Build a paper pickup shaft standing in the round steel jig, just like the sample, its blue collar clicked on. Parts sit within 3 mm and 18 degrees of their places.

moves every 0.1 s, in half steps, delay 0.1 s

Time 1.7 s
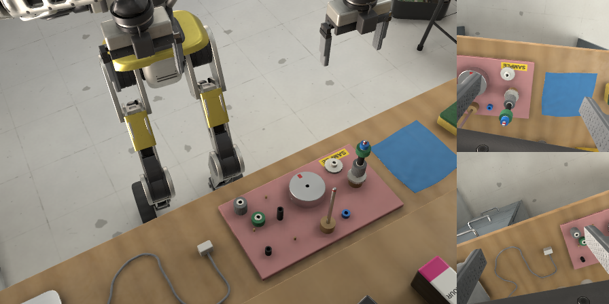C551 R449658421500600500594500534110e379617428 L549674448500600500594500534110e553614520

hold
B505500500
B518500500
B534500500
B545500500
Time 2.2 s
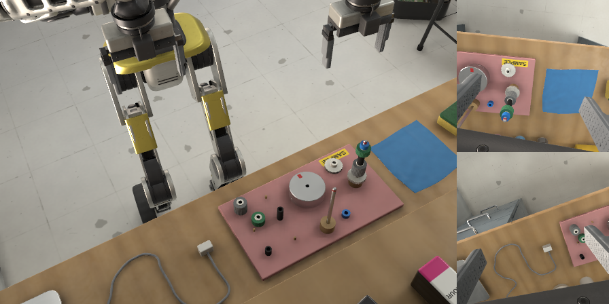C551 R451658417500600499594500534110e380617425 L550673444500600499594500534110e554614517

B549500500
B545500500
B533500500
B516500500
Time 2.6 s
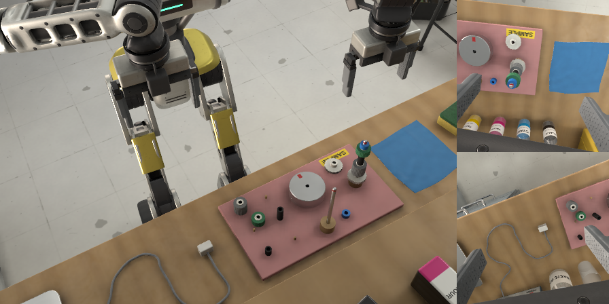C551 R458658397500600500594500534110e387617406 L557674424500600500594500534110e561614498

hold
hold
hold
hold
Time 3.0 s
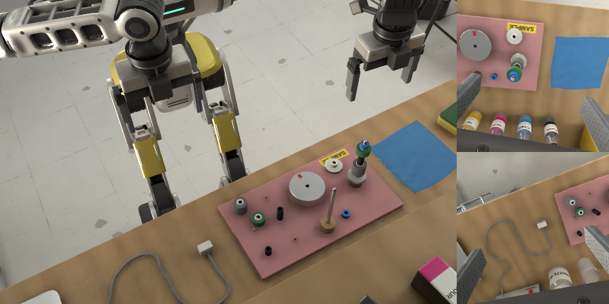C551 R458658395500600500594500534110e388617402 L558674423500600500594500534110e562614494

hold
hold
R460500492 L500500500500500500460
R423500484 L500500500500500500460
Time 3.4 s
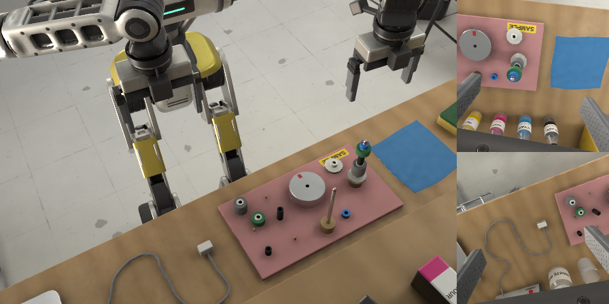C551 R458658395500600500594500534110e388617402 L558674423500600500594500534109e562614495

R408500482 L498498500500500500460
R410500484e422518516 L500500500500500500460
R412500483e425518522
R410500482 L500500500
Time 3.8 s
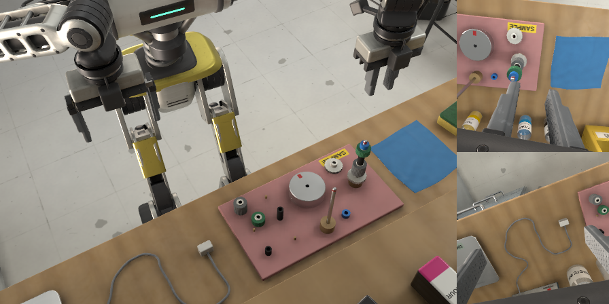C551 R438658391501600500594500534110e371621404 L558674423500600500594500534030e562614495

R408500482
R417500485
R450500490
hold
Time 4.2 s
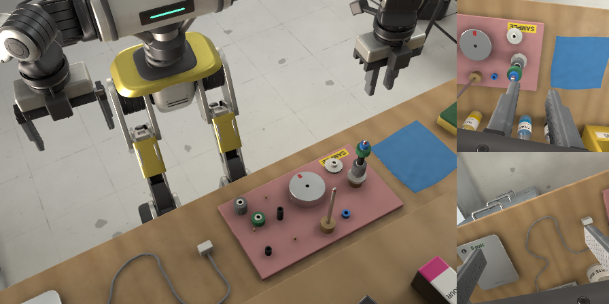C551 R419658388501600500594499534110e356628410 L558674423500600500594500534030e562614494

R500500500
hold
hold
hold
L504502497498498498500
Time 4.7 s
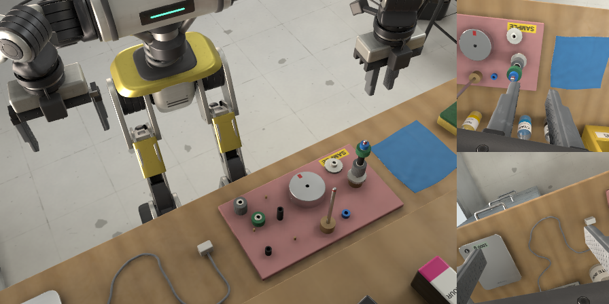C551 R418658388500600500594500534110e355628410 L558674423500600500594500534030e562614494

L507502493493496497500
L509502491489494498500
L512502486488492498500
L516502483485492496500
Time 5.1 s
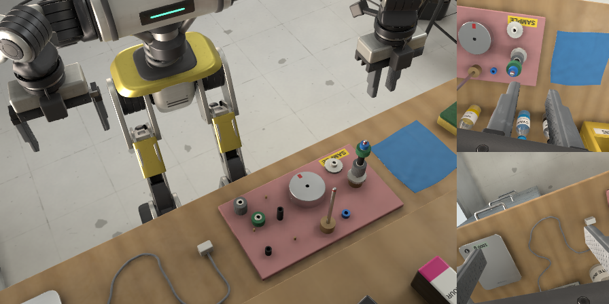C551 R418658388500600500594500534110e355628410 L559674421502600495593500537030e563614496

L519502481481490495500e503502516
L521502476477488496500e503502518
L520498473475488496500e503504520
L522496470471486496500e505508521
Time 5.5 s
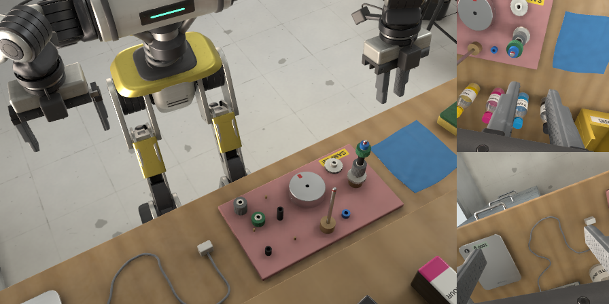C551 R419658388500600500594500534110e355628410 L563675417505598482590503544030e564615499

L524494470469486497500e506510525
L523490466465488499500e506510525
L521486464462488500500e508512527
L516480463460488500500e509514529
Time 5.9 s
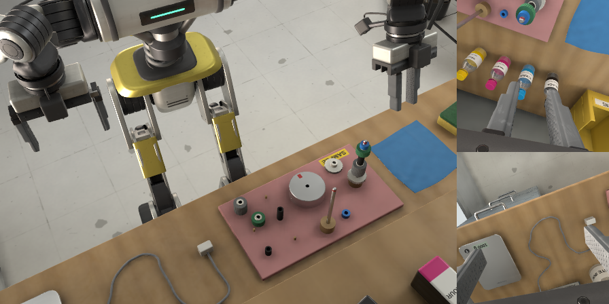C551 R419658388500600500594500534110e355628410 L568673410510591460585513551030e565617504

R500500500 L512476464456490505500e507516529
L506472463455492507500e507520531
L499464466453496509500e509522529
L491458467451498512500e509524531
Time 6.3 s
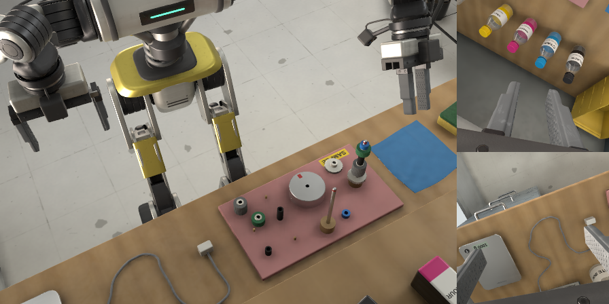C551 R419658388500600500594500534110e355628410 L571668401511574434580533550030e566620510

L479452471448502514500e509526529
L468446477448508518500e509530529
L459440484447514521500e509532529
L455434495444518519500e509538529
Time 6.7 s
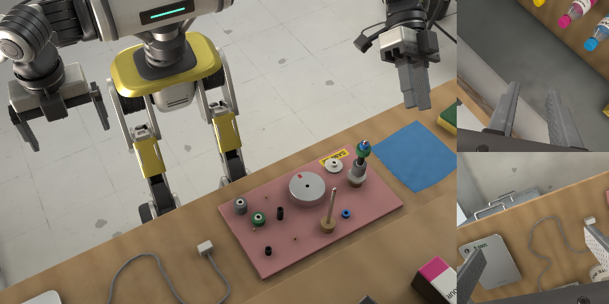C551 R419658388500600500594500534110e355628410 L566657395503544410576558531030e568626516

L453426508443524513500e509546531
L462424518443526501500e511554529
L480434525447524486500e510558525
L488452528454520475500e509558519
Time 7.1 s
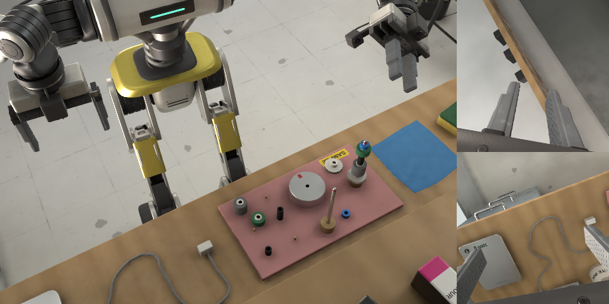C551 R419658388500600500594500534110e355628410 L557642397484503401572569491030e570636523

L490468526458516466500e509560507
L481480523462516462500e510564498
L471494521465518461500e511562490
L458506517467520459500
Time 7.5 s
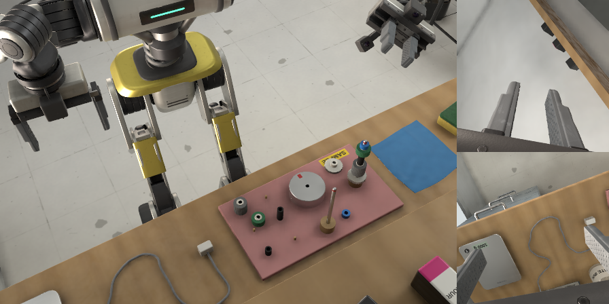C551 R419658388500600500594500534110e355628410 L554634402468477408581543461030e572649525

L445518513471524456500
L435530510475526455500e507556470
L428540507476528453500e506542463
L424548506478530451500e505536457
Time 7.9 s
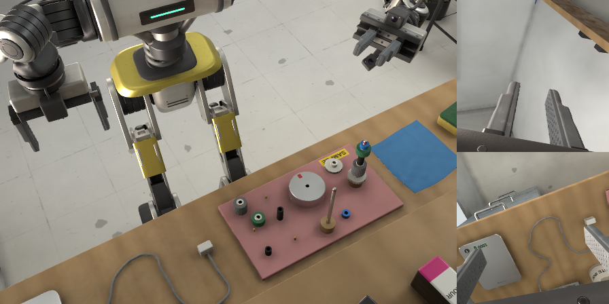C551 R419658388500600500594500534110e355628410 L542637406444472422580505440030e574662520

L421560502482530450500e504532451
L421568500484530448500
L423574498485532446500
L431580497489532443500
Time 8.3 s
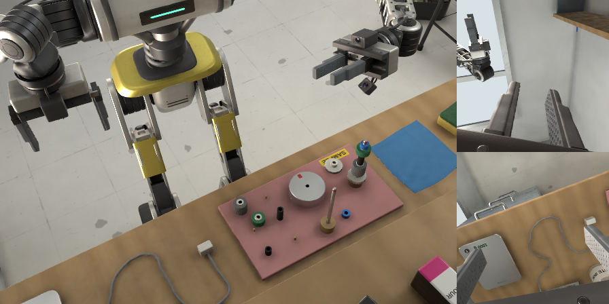C551 R419658388500600500594500534110e355628410 L525650406420488442559467426030e575669509

L439584496491530441500
L450586494492528438500
L462584490492526438500e497488440
L474582488494524438500
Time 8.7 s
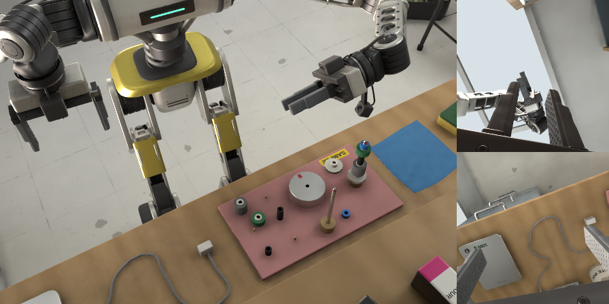C551 R419658388500600500594500534110e355628410 L511668405410522462519443420030e574673495

L487576484494522436500
L501570480494520436500
L513560478494516438500
L523550476495514440500
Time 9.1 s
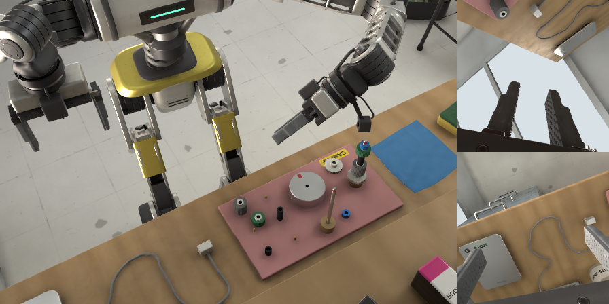C551 R419658388500600500594500534110e355628410 L508685402425561475476440424030e572669482

L530540473495512440500e486466452
L538530470495508440500e487460457
L542516469493506442500
L544506469494504446500
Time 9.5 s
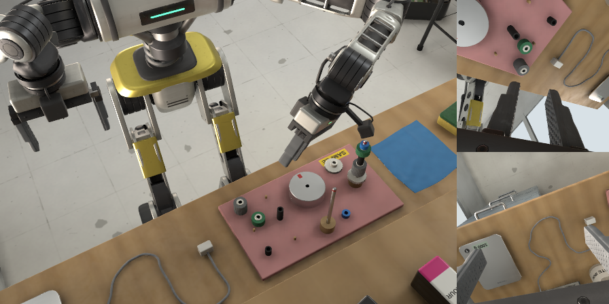C551 R419658388500600500594500534110e355628410 L514694396457588477445455430030e569662471

L546498468492502451500
L544490471493500455500
L540482473493500457500
L537478476492500461500
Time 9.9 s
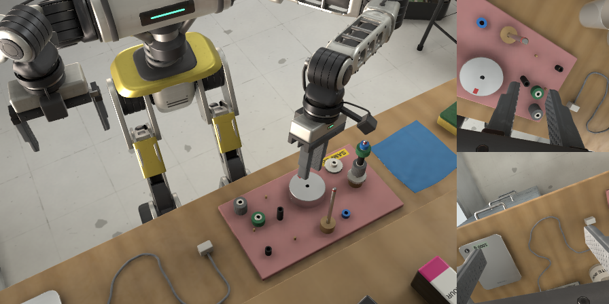C551 R419658388500600500594500534110e355629410 L524694389492596473430476433030e566656464

L535476478492498465500
L531476481493498469500
L524476484494498475500e490474489
L520478487495498479500
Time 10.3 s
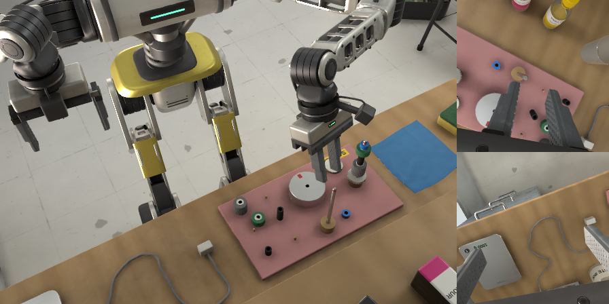C551 R419658388500600500594500534110e355629410 L531689384519593467426492434030e563651460

L517482489495498483500
L511488492496498488500
L507492495497500492500
L502496500499500496500
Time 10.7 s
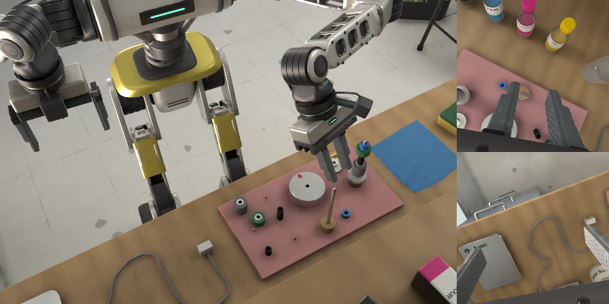C551 R419658388500600500594500534110e355628410 L535685382531588464426499433030e561647458

L500498500
hold
hold
L500504500
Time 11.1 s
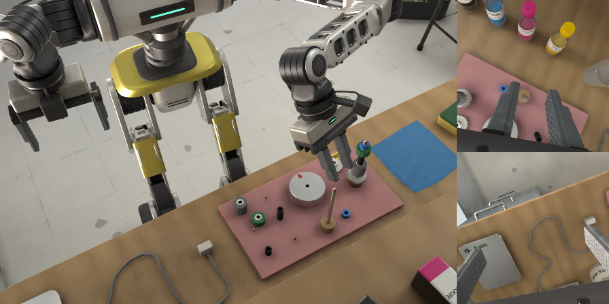C551 R419658388500600500594500534110e355628410 L535685381533587464426500433030e561647458

L498524502
L498546502
L498566502
L500580502
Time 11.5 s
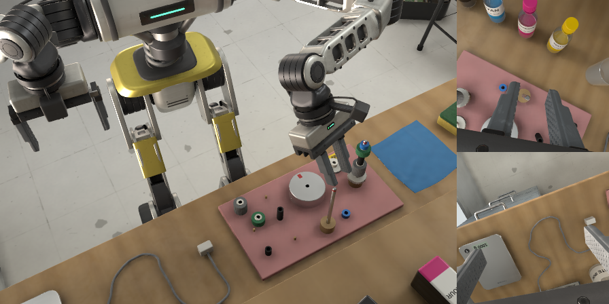C551 R419658388500600500594500534110e355628410 L535690382533587464426500433030e561649458

L500584500
L500578500
L498564500
L500546500500500500488
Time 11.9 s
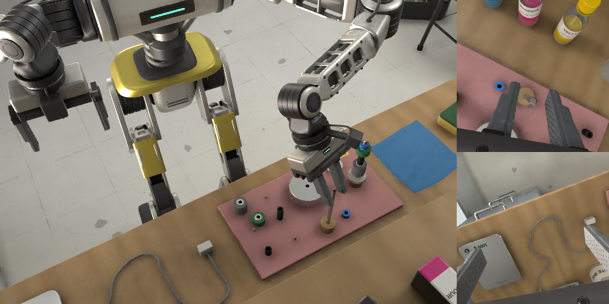C551 R419658388500600500594500534110e355628410 L535707382533587464426500433030e562657458

L500528500
L500514500
hold
hold
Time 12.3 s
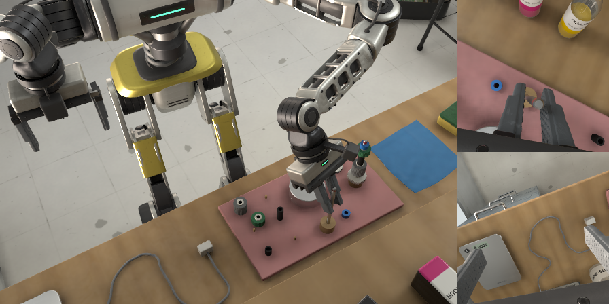C551 R419658388500600500594500534110e355628410 L535714382533587464426500433018e561661458

L500500500500500500482
hold
hold
hold
hold
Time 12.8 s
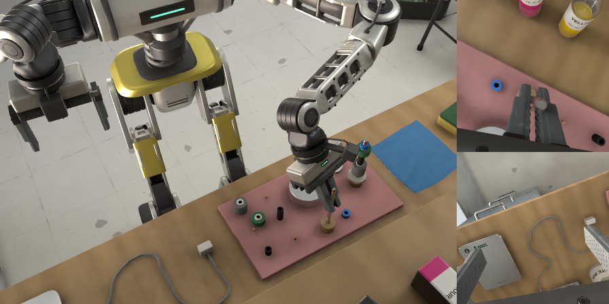C551 R419658388500600500594500534110e355628410 L535715382533587465426501432007e561661458

hold
L500494500
L500488500
L500480500
L500474500
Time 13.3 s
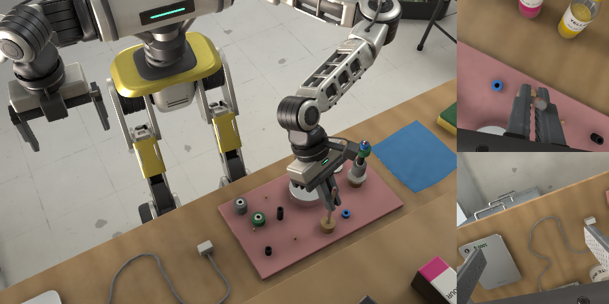C551 R419658388500600500594500534110e355628410 L535713382533588465426500433007e562660458

L500468500e502480502
L500462500e502478502
Re500500500 L498458500e500478502
L497456505
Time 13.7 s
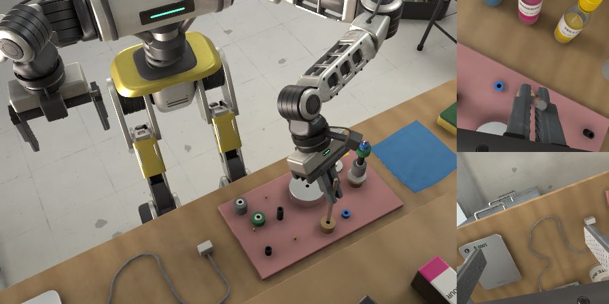C551 R419658388500600500594500534110e355628410 L535704382533587464426500433007e562655458

L481472523
L470492539
L470502539
L476504530
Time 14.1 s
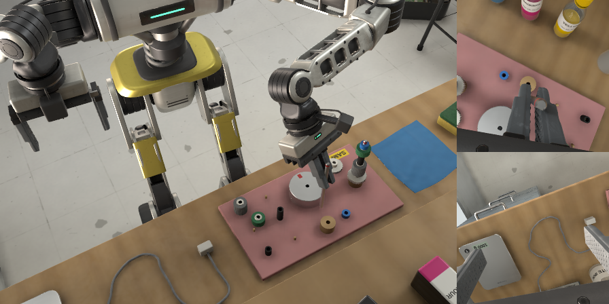C551 R419658388500600500594500534110e355628410 L531701388533587464426500433007e562654459

L488504516
L497502507
hold
hold
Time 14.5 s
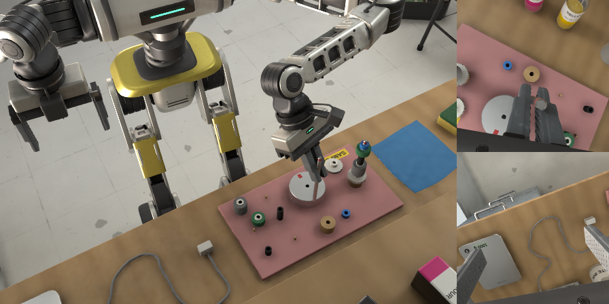C551 R419658388500600500594500534110e355628410 L528701391533587464426500433007e563654460

hold
L497500521
L493502544
L491506558
L491510560
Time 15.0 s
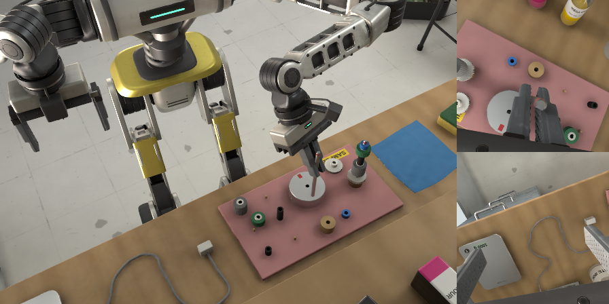C551 R419658388500600500594500534110e355628410 L528701395533587464426500433007e564654462

L494518539
L499524516
L501516504
L498506500500502502500
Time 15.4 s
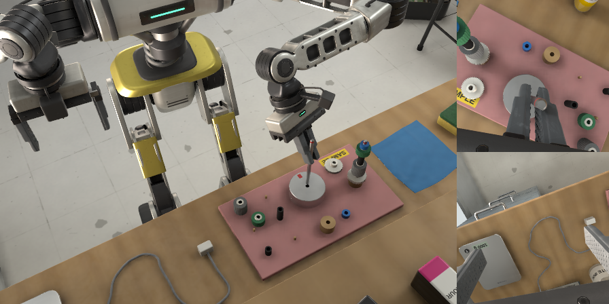C551 R419658388500600500594500534110e355628410 L527705404533587464426500432007e567656466

hold
hold
hold
L502500500
L502504500
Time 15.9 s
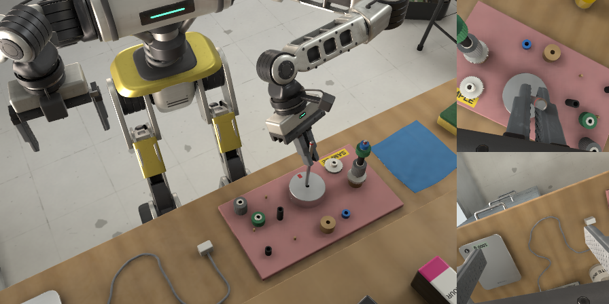C551 R419658388500600500594500534110e355628410 L526706404532588464426500433007e567657466

L500508500
L500510500
L500510500e500496498
L500510500
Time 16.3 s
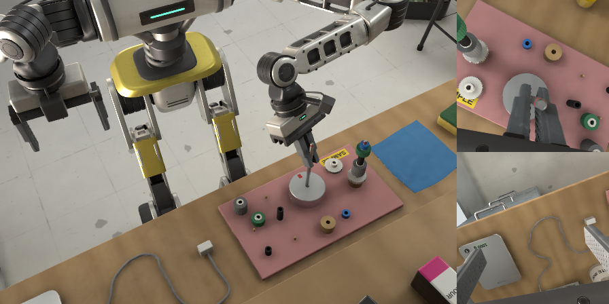C551 R419658388500600500594500534110e355628410 L527708404532588464426500433007e567657467

L500510500500500500500
hold
hold
hold
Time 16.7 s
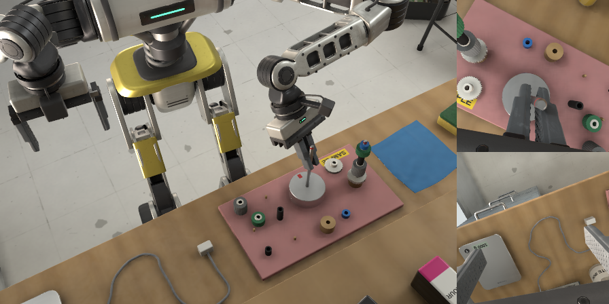C551 R419658388500600500594500534110e355628410 L527709404532588464426500433007e567657467

L500508500
L500518500
L500516500
L498510500
hold
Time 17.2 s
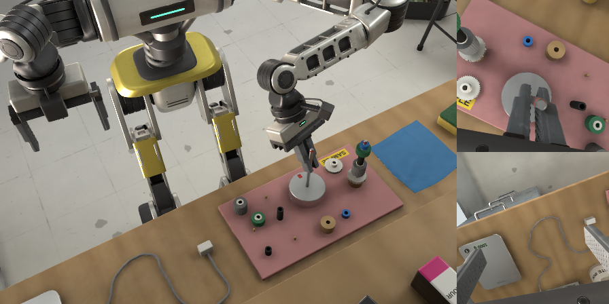C551 R419658388500600500594500534110e355628410 L527712404532588464426500433007e567659466

L500502500500500500523
L500500500
hold
hold
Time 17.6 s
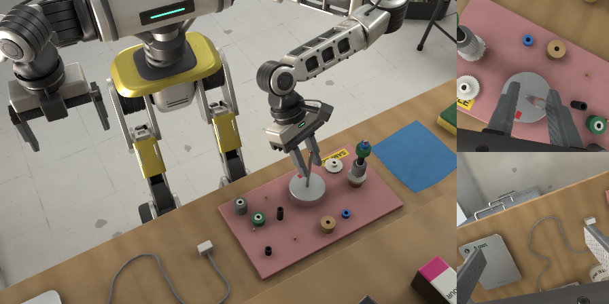C551 R419658388500600500594500534110e355628410 L527713404532588464426500433030e567659466

hold
hold
hold
hold
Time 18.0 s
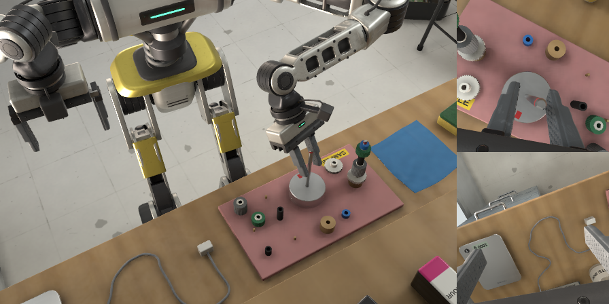C551 R419658388500600500594500534110e355628410 L527713404532588464426500433030e567659466

L500474500500500500505
L500444500
L500420500
L505412505500496500497
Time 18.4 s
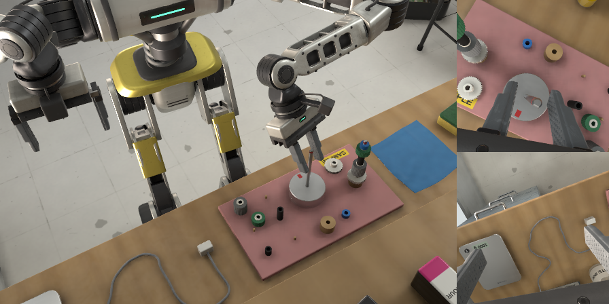C551 R419658388500600500594500534110e355628410 L527707404532588464426500433035e567656466

L524438523500476500500
L541476542500456500500
L551518553500446500500e512502524
L553550552500444500500e512504526
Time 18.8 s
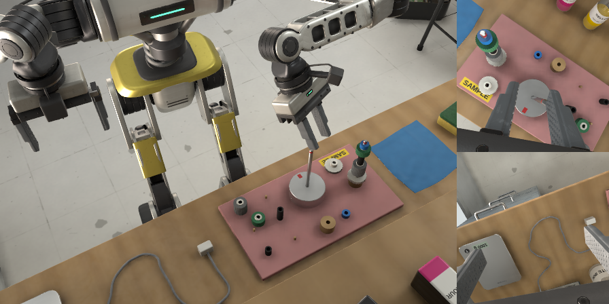C551 R419658388500600500594500534110e355628410 L531693409538588470438499421032e568651469

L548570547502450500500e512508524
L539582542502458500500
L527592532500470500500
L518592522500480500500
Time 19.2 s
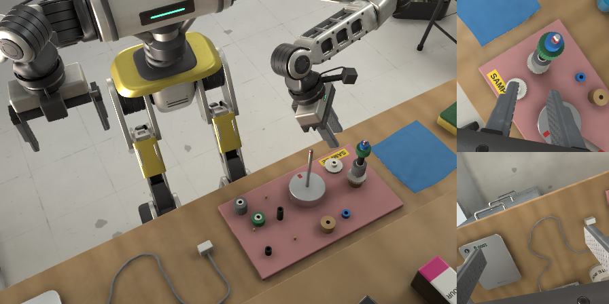C551 R419658388500600500594500534110e355628410 L542708420546588487472500404032e571654474

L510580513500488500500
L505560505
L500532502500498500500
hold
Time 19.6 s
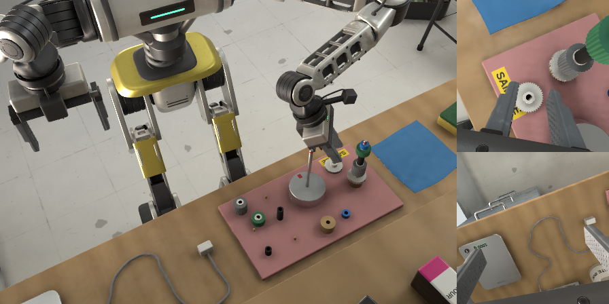C551 R419658388500600500594500534110e355628410 L545725423547588491482500402032e571662475

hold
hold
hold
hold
